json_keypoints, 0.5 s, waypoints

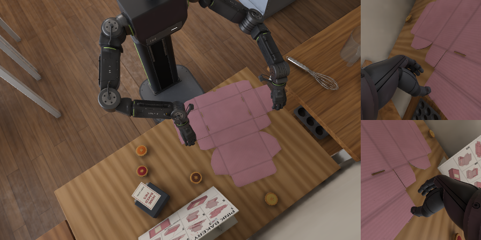R 560 -141 841, -15 -10 -98, 98 8 -16, 40, tips 13 13 104, 18 65 106, 3 66 105, -10 66 102, -23 68 92. L 632 312 848, -12 13 -98, -90 41 16, 40, tips 13 -13 105, 18 -65 105, 3 -66 105, -10 -66 102, -23 -68 92. Base. Camera 958 -293 2122, -36 12 -93, 51 86 -9
{"right": {"points": [578.3, -128.7, 958.5, 530.9, -143.7, 845.3, 589.5, -138.8, 835.8], "thumb": [12.8, 13.2, 104.3], "index": [17.6, 65.1, 105.6], "middle": [3.4, 65.6, 105.3], "ring": [-10.4, 66.2, 102.3], "little": [-22.9, 67.9, 92.1]}, "left": {"points": [646.4, 296.6, 966.0, 605.6, 324.2, 852.6, 659.0, 299.6, 843.0], "thumb": [12.6, -13.4, 104.6], "index": [17.6, -65.4, 105.3], "middle": [3.4, -65.7, 105.3], "ring": [-10.5, -66.2, 102.2], "little": [-23.0, -67.7, 91.8]}, "base": [0.0, 0.0, 0.000]}

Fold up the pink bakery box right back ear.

{"right": {"points": [577.4, -129.2, 958.5, 529.8, -144.0, 845.3, 588.7, -139.2, 835.7], "thumb": [12.8, 13.3, 104.5], "index": [17.6, 65.3, 105.6], "middle": [3.4, 65.8, 105.3], "ring": [-10.5, 66.8, 102.2], "little": [-22.9, 67.7, 92.1]}, "left": {"points": [655.5, 292.3, 957.2, 616.2, 322.3, 843.8, 669.6, 297.0, 834.4], "thumb": [12.7, -13.1, 104.7], "index": [17.6, -65.6, 105.4], "middle": [3.4, -65.8, 105.3], "ring": [-10.5, -66.9, 102.2], "little": [-22.9, -67.4, 91.9]}, "base": [0.1, 0.1, 0.000]}
